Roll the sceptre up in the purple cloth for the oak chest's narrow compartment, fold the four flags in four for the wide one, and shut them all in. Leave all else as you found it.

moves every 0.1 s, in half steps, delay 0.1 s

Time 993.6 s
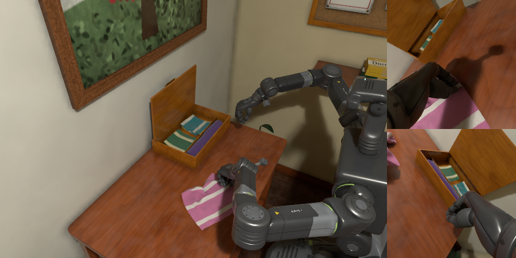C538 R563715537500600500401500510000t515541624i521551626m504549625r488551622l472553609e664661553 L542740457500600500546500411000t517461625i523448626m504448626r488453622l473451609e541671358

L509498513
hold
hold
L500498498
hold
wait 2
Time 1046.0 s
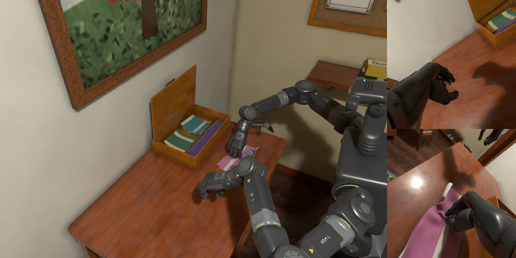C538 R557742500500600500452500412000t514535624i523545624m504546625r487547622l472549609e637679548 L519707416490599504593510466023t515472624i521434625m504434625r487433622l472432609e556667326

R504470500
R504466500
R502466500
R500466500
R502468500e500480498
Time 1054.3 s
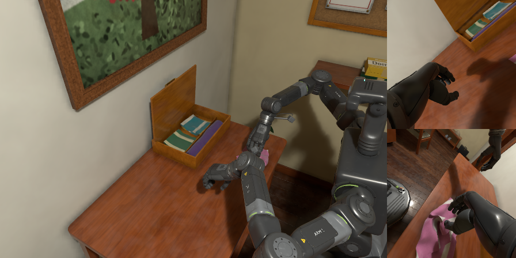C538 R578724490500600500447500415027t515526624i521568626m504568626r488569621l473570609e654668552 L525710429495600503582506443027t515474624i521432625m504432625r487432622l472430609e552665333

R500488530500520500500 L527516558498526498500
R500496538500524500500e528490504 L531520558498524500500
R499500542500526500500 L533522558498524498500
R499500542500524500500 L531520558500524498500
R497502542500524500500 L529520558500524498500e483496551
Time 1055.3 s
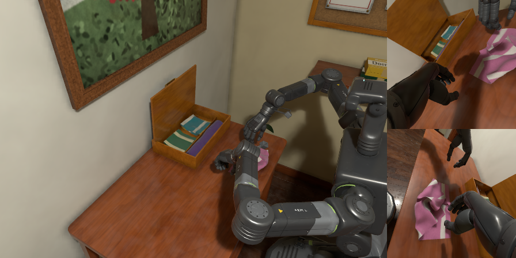C538 R577724511500600499416500446027t515526624i521568626m504568626r488569621l473570609e667667554 L540722461500600501549500413027t515474624i521432625m504432625r487432622l472430609e542666359

R498526528502522500500 L529534552500518500500
R499534524500520500500 L529538550500516500500
R497536522500520500500 L529536550500516500500
R495534520500520500500 L527534548502514500500
R497528516502516500500 L524528540502512500500
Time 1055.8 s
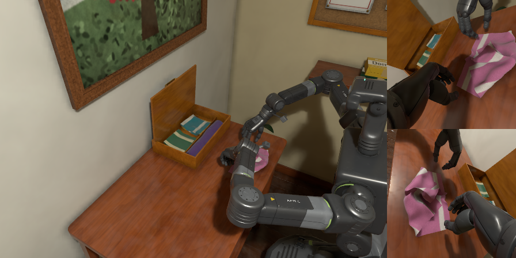C538 R575732518500600499407500464027t515526624i521568626m504568626r488569621l473570609e669669555 L548732475500600499534499406027t515474624i521432625m504432625r487432622l472430609e539670374

R499520510502512502500 L516520527502508500500
R500508504 L509508513
L504502502500502500500e500496506
hold
hold
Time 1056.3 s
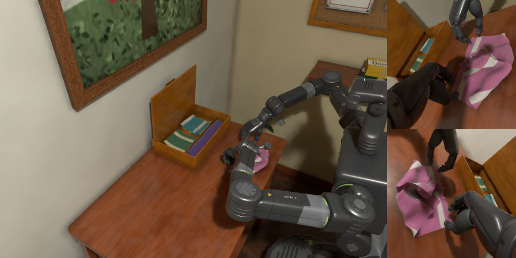C538 R575736520500600500404500471027t515526624i521568626m504568626r488569621l473570609e669670555 L551736480500600500529500404027t515474624i521432625m504432625r487432622l472430609e539673381

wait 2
R500498496 L500496496
R500498494 L500496494
hold
L500498496
hold
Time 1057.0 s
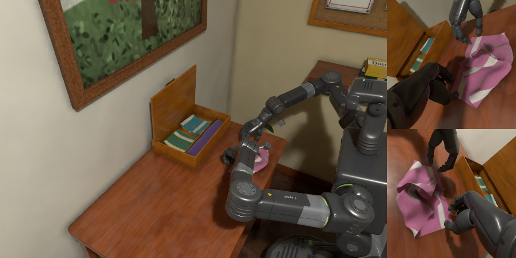C538 R575736520500600500404500471027t515526624i521568626m504568626r488569621l473570609e669670555 L551736480500600500529500404027t515474624i521432625m504432625r487432622l472430609e539672381

hold
R500500498 L500502498
R500506498 L500508498
R502512498500502500500 L502514498
R502516498 L502516498
R502518498 L502518498
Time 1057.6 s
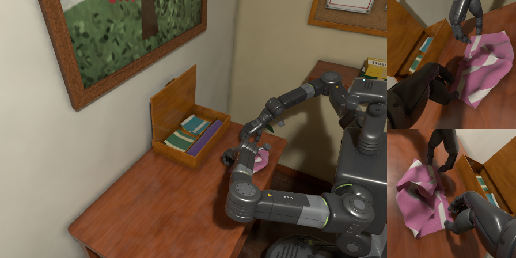C538 R575738520499600500404499471027t515526624i521568626m504568626r488569621l473570609e669671555 L551738480500600500529500404027t515474624i521432625m504432625r487432622l472430609e539674381

R502516498500502500500 L502518498
R502512498 L502514498
R502508498 L502510498
R502504498
L502502498
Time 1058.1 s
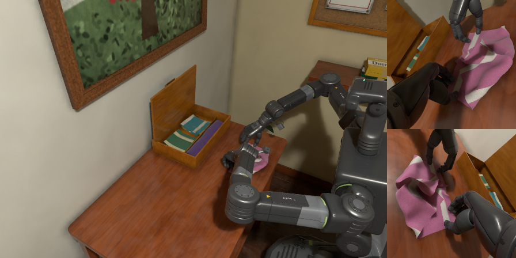C538 R575742520499600500404499472027t515526624i521568626m504568626r488569621l473570609e668673555 L551742480500600500529500404027t515474624i521432625m504432625r487432622l472430609e539676381

hold
R500504498500500498500 L500502498500500500500
Re496492500
hold
hold
Rt500503500i500497500m500497500r500498500l500498500 Lt500497500i500502500m500502500r500503500l500503500
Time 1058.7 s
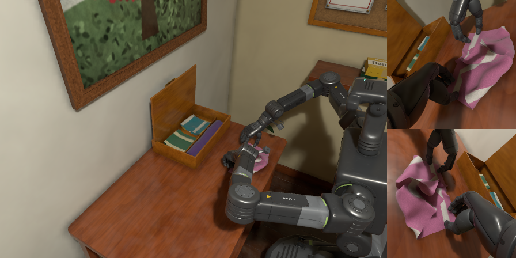C538 R575742520500600500404500472027t515525624i521568625m504567625r488569621l473570609e668672555 L551742480500600500529500404027t515474624i521433625m504432625r487432622l472430609e539677381

Rt500505500i500495500m500495500r500496500l500495500 Lt500494500i500504500m500504500r500505500l500505500
Rm500495500 Lm500504500r500505500
Rt500505500i500494500m500495500r500496500l500495500 Lt500494500i500504500m500505500r500505500l500505500
Rt500504500i500494500m500495500r500496500l500495500 Lt500495500i500504500m500505500r500505500l500505500
Rt500504500i500494500m500495500r500496500 Lt500494499i500504500r500505500l500505500
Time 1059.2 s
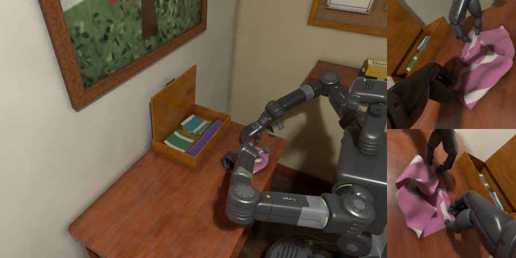C538 R575742520500600500404500472018t515529624i521563626m504562625r488565621l473565609e668672555 L551742480500600500529500404019t515470625i521436625m504436625r487437622l472435609e539677382

Rt500504500i500494500m500495500r500496500l500496500 Lt500493499i500505500m500505500r500505500l500505500
Rt500504500i500494500m500495500r500496500l500496500 Li500505500m500505500r500505500l500505500
Rt500505500i500494500m500495500r500496500l500496500 Lt500496500i500505500r500505500l500505500
Rt500505500i500494500m500494500r500496500l500495500 Lt500497500i500505500m500505500r500506500l501505500
Rt500505500i500493499m500494500r500496500l500495500 L502502496t500496500i500505500m500505500r500506500l501505500
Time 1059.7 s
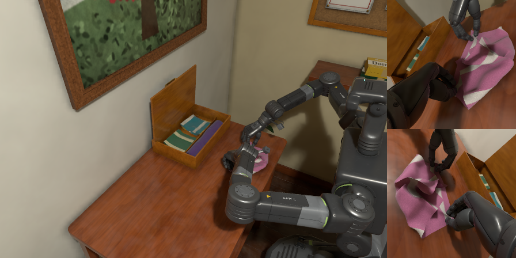C538 R575742520499600500404499472004t515535624i521554626m504554626r488558621l472559609e668672555 L551742480500600500529500404005t515463624i521443625m504444625r487445622l472443609e539677382

Rt500505500m500494500r500496500l500495500 Lt500496500i500505500m500505500r500506500l500505500
Rt500506499i500495498m500495499r500496500l500495500 Lt500496500i500506499m500505500r500505500l500505500
Ri500495498m500497498r500493500l500495500 Lt500496500i500506499m500505500
Rt501515495i499491497m500495497r500493500 Lt500495500i500506498m500504500
Rt502523491i499487495m501493496 Lt500494500
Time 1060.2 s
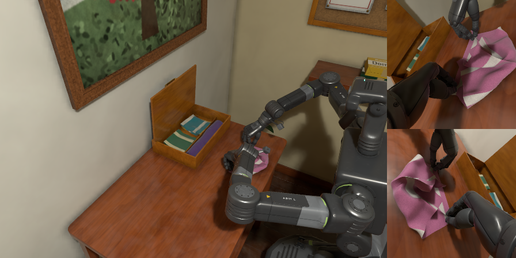C538 R575742520499600500404499472000t515536625i521550625m504550626r487552622l472551609e668671555 L551742480500600501529500404000t515459625i521449626m504451625r487453622l472450609e539677382

R504504500t502524490i498486494m501492496
Ri498486494 Lt501492497i499505499m500502499
Lt502483494i498511496m500505498
Lt503476490i498515494m501507496
Lm501506497
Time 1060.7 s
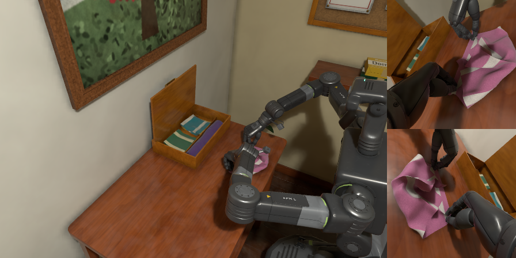C538 R575742520500600500404500472000t516537625i525550626m504551626r488547621l472549609e668672555 L551742480500600500529500404000t515457625i521449626m504453625r487453622l472451609e539677382

Ri494488495
hold
Rt502524491
hold
hold
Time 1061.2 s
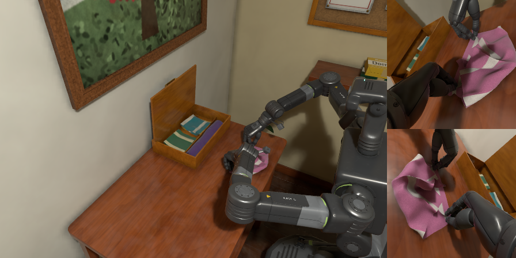C538 R575742520500600500404500472000t515537625i524549625m504551626r488547621l472549609e668672555 L551742480500600500529500404000t515455625i523450626m504453625r487453622l472451609e539677382

hold
hold
hold
hold
hold
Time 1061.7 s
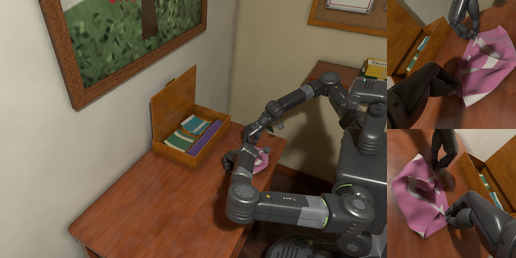C538 R575742520500600500404500472000t514537625i524549625m504551626r488547621l472549609e668671555 L551742480500600500529500404000t515455625i523450626m504453625r487453622l472451609e539677382

hold
hold
hold
hold
hold
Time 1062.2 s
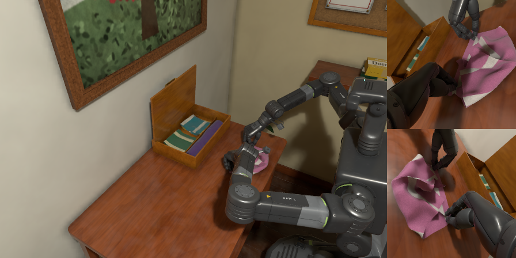C538 R575742520500600500404500472000t514537625i524548625m504551626r488547621l472549609e668672555 L551742480500600500529500404000t515455625i523450626m504453625r487453622l472451609e539677382

hold
hold
Rr501498499
hold
hold
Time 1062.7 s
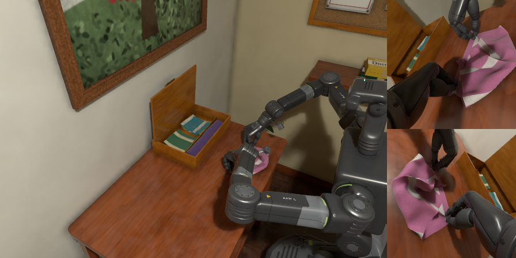C538 R575742520500600500404500472000t514537625i524548625m504551626r488546621l472549609e668671555 L551742480500600500529500404000t515455625i523450626m504453625r487453622l472451609e539677382

R500498498500500500500 L500498498
hold
hold
hold
hold
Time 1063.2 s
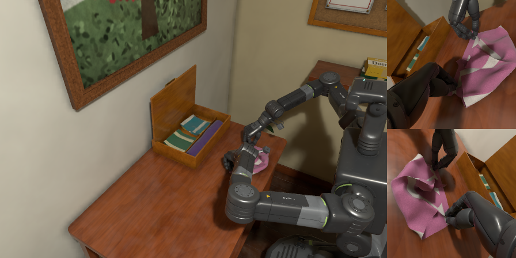C538 R575742520500600500404500472000t513536625i524547625m504551626r488545621l472549609e668671555 L551742480500600500529500404000t515455625i523449626m504453625r487453622l472451609e539676382

hold
hold
hold
hold
hold
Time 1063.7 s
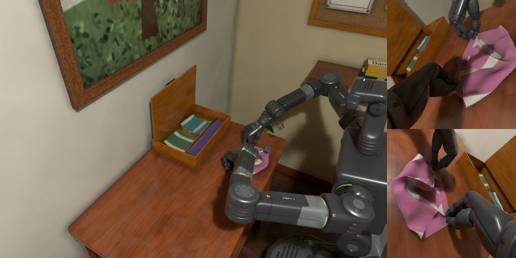C538 R575742520500600500404500472000t513536625i524547625m504551626r488545621l472549609e668671555 L551742480500600500529500404000t515455625i523449626m504453625r487453622l472451609e539676382

hold
hold
hold
hold
hold
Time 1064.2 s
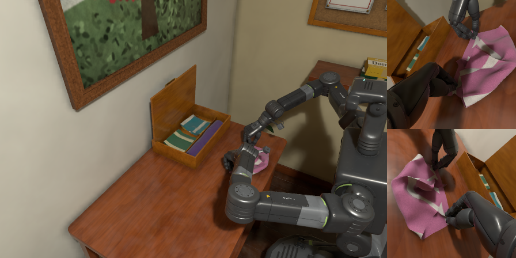C538 R575742520500600500404500472000t513536625i523547624m504551626r488545621l472549609e668671555 L551742480500600500529500404000t515455625i523449626m504453625r487453622l472451609e539676382

hold
hold
hold
hold
hold
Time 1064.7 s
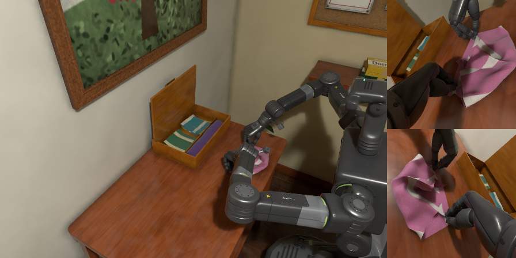C538 R575742520500600500404500472000t513536625i523547624m504551626r488545621l472549609e668671555 L551742480500600500529500404000t515455625i523449626m504453625r487453622l472451609e539676382

hold
hold
hold
hold
hold
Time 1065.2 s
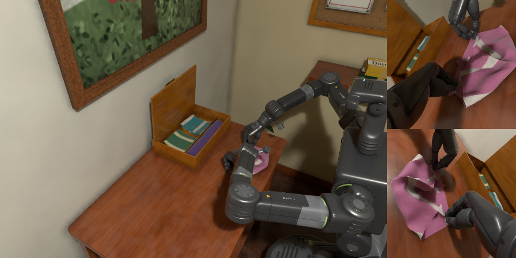C538 R575742520500600500404500472000t513535625i523547625m504550626r488545620l472549609e668671555 L551742480500600500529500404000t515455625i523449626m504453625r487453622l472451609e539676382

hold
R500494498 L502494498
R502490498 L502490498
R502482498 L502484498
R502480496 L502480496
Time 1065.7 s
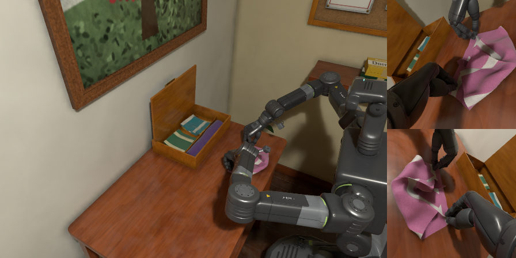C538 R575741520500600500404500472000t513536625i523547625m504550626r488545620l472549609e668671555 L551741480500600500529500404000t515455625i523449626m504453625r487453622l472451609e539676382

R500478496 L502478496
R500478496 L502478496t500502500i498501500m500497500r500496500l500498500
R500480498 L500482496l500496500
R502486498 L500486496
hold
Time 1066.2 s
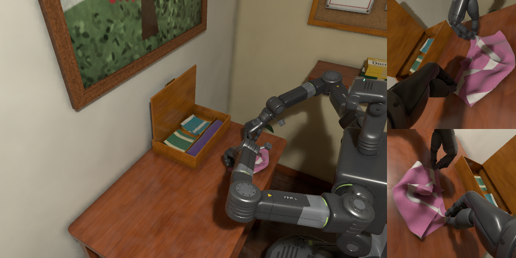C538 R575736520500600500404500472000t512536625i524547625m504551626r488545620l472549609e669670555 L551736480500600500529500404000t514458625i521449626m504451625r487450622l473449609e539674381

Lt501497499
hold
hold
R500496498
Rt507522492
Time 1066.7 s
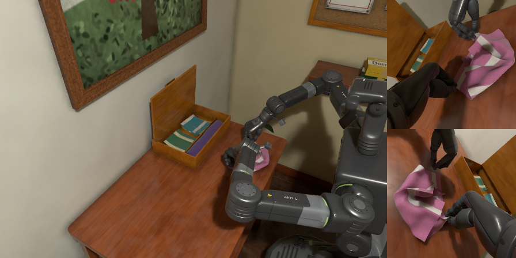C538 R575736520500600500404500472000t510540624i523545624m504552627r488545620l472549609e670670555 L551736480500600500529500404000t514458625i521449626m504450626r487449622l472447609e539673381

Lt501498499
hold
hold
Rm501490496 Lt501497499
Li501500500
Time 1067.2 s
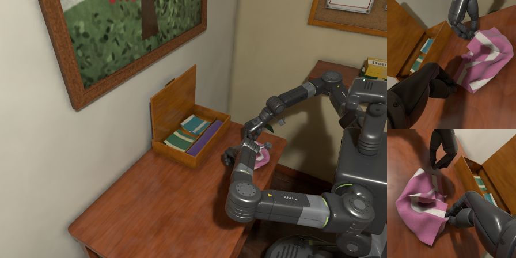C538 R575735520500600500404500472000t510540624i523545624m504552627r488545620l472549609e669670555 L551736480500600500529500404000t514459625i521450626m504450625r487449622l472447609e539673381

hold
hold
hold
Rm500490495
hold
hold
Rt507522492
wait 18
L502498502502496500500
L502498504502490500500t501502500i501493502m500496500r500496500l499496500
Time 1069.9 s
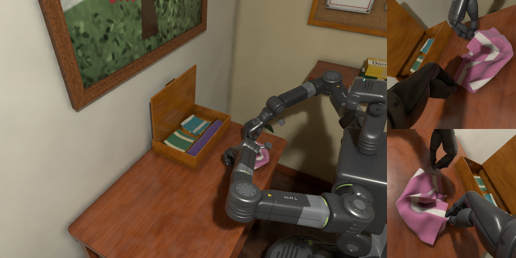C538 R575735520500600500404500472000t510541624i523545624m502552627r488545620l472549609e669670555 L551736480500600500529500404000t514459625i522450626m504450625r487449622l472447609e539673381

L504498508500484500500t500510500i501489501m500491500r500492500l499491501
L503498510500478500500t500516500i500482501m500480502r501487500l500488500
L505500512500476500500t500515500i499485500m500485500r500485500l501486500
L505500512500476500500i499491499
L503500512500476502500e504494528
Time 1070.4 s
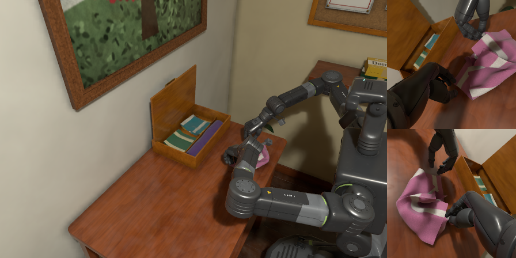C538 R575735520500600500404500472000t510541624i523545624m502552627r488545620l472549609e669670555 L552736483500600500544500410023t514472625i522434627m504434627r488437622l472435609e539674385

L503498512500476502500t501500500i499500499l500498500e506492530
L503498512500476500500e506496532
L505500512500478500500
L503502512500478500500
L503498512500476500500
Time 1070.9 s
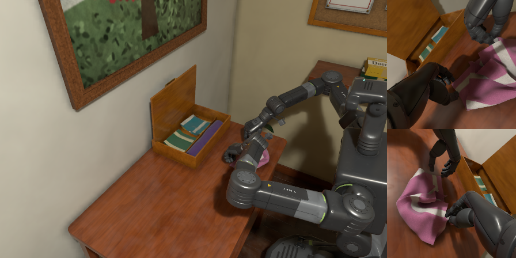C538 R575736520500600500404500472000t510541624i523545624m502552627r488545620l472549609e669670555 L553736486500600500562500422028t515474624i521431626m504432625r487431622l473430609e541673393

L504498508500480500500
L504498506500486500500
hold
hold
hold
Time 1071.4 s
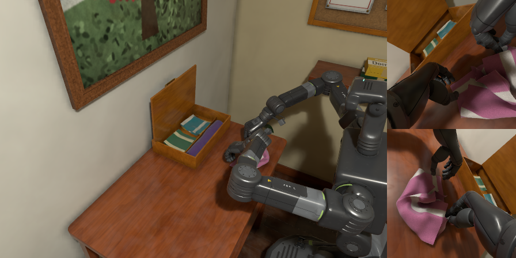C538 R575735520500600500404500472000t510541624i523545624m502552627r488545620l472549609e669670555 L553736489500600500573500432028t515474624i521431626m504432625r487431622l473430609e542674399

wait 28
L500498498
L500502498
L502506496
L502512496
L502514496
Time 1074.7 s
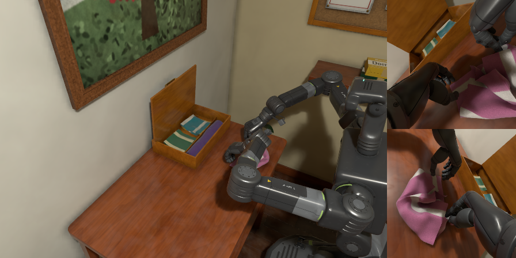C538 R575735520500600500404500472000t510541624i523545624m502552627r488545620l472549609e669670555 L553738489500600500573500432028t515474624i521431626m504432625r487431622l473430609e542674399

L502516496500500502500
L502516496
L502514496
L502510496
hold
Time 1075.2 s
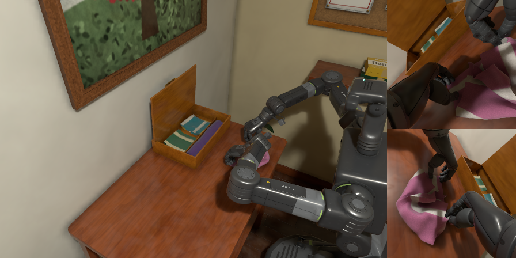C538 R575735520500600500404500472000t510541624i523545624m502552627r488545620l472549609e669670555 L554742489499600500573501432028t515474624i521432626m504432625r487431622l473430609e542677399

hold
Lt500501500
hold
Lt500499500i501502500m500501500r500501500l500501500
Lt500495500i501506500m500505500r500506500l500505500
hold
Lt500495500i500506500m500505500r500506500l500505500
Lt500495500i500506500m500505500r500506500l500506500
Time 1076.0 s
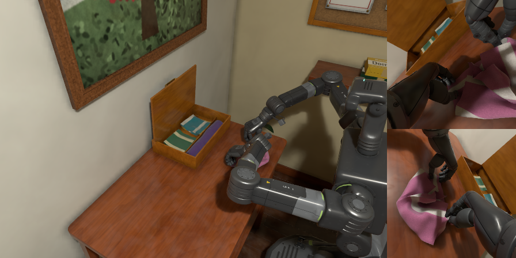C538 R575735520500600500404500472000t510541624i523545624m502552627r488545620l472549609e669670555 L554742489499600500573501432020t515471624i522436626m504436625r487436622l472434609e542677399

Li500506500m500505500r500506500l500506500
Lt500495500i500506500m500505500r500506500l500506500
Lt500495500i500507500m500505500r500506500l500506500
Lt500495500i500507500m500505500r500506500l500506500
Lt500495500i500507499m500505500r500506500l500506500
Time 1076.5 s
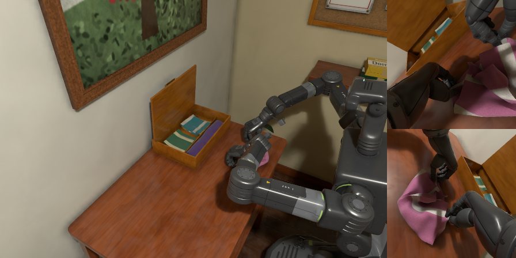C538 R575735520500600500404500472000t510541624i523545624m502552627r488545620l472549609e669670555 L554742489499600501573501432006t515464625i522444626m504443626r487445622l472443610e542677399

Lt500495500i500508499m500505500r500506499l500506500
Lt500495500i499507498m500506500r500505499l500506500
Lt500495500m500506500
Lt500496499i499503499m500502499
Lt501487496i499508497m500503498
